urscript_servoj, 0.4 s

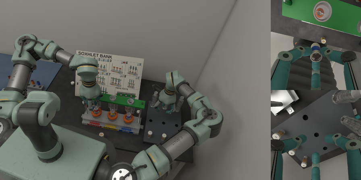R joints 102 42 -110 86 -108 94 -116, 556 -279 150, 0 1 -100, 64 -77 0, 44, tips 0 -30 146, 26 15 146, -26 15 146. L joints 106 24 -87 123 -107 109 29, 359 60 253, 0 0 -100, 81 -58 0, 19, tips 0 18 146, 15 -9 146, -15 -9 146. Torso joints 341. Base. Camera -136 -253 1008, 66 14 -74, 32 -94 10
servoj([1.7881, 0.7316, -1.9239, 1.5050, -1.8840, 1.6355, -2.0269]) # right
rq_move(177) # right
set_thumb([0.000, -0.030, 0.146]) # right
set_index([0.026, 0.015, 0.146]) # right
set_middle([-0.026, 0.015, 0.146]) # right
servoj([1.8551, 0.4240, -1.5227, 2.1517, -1.8759, 1.9021, 0.4989]) # left
rq_move(220) # left
set_thumb([0.000, 0.018, 0.146]) # left
set_index([0.015, -0.009, 0.146]) # left
set_middle([-0.015, -0.009, 0.146]) # left
set_torso([0.341])
set_base([0.000, 0.000, 0.0000])

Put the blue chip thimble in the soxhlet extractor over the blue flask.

set_index([0.025, 0.015, 0.146]) # right
servoj([1.9739, 0.1737, -1.5399, 1.7482, -1.8043, 1.9483, 0.1774]) # left
rq_move(247) # left
set_thumb([0.000, 0.011, 0.143]) # left
set_index([0.006, -0.004, 0.141]) # left
set_middle([-0.005, -0.004, 0.141]) # left
set_base([0.000, 0.000, 0.0002])
